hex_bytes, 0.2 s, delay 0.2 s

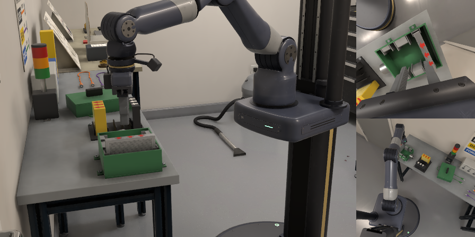R -143 361 1094, 0 100 0, 7 0 -100, 40. Base. Camera 493, -1 32 95, 100 2 0

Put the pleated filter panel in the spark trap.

7586C57F87FF8029C287A800800800
